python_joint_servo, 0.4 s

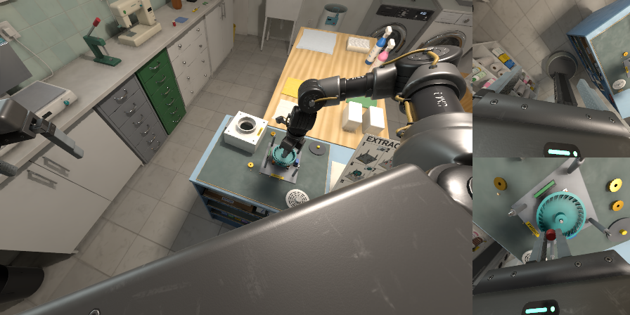R joints 85 54 -114 111 -65 -12 -64, 426 -370 125, 0 0 -100, 49 -87 0, 19. L joints -47 137 72 128 -81 32 172, 411 280 453, 0 0 -100, 0 -100 0, 110. Torso joints 942. Base. Head -20 58. Camera 115 -23 743, 50 -18 -85, -34 -94 0
right.servo_j([1.478, 0.939, -1.982, 1.944, -1.132, -0.218, -1.119])
right.gripper.move(0.019)
left.servo_j([-0.826, 2.393, 1.264, 2.229, -1.415, 0.553, 3.010])
left.gripper.move(0.110)
torso.move(0.942)
base.move(0.000, 0.000, 0.000)
head.move(-0.347, 1.012)

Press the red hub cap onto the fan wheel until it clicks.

right.servo_j([1.483, 0.926, -2.009, 1.834, -1.089, -0.177, -1.211])
right.gripper.move(0.000)
left.servo_j([-0.825, 2.393, 1.264, 2.229, -1.416, 0.555, 3.010])
head.move(-0.345, 1.012)
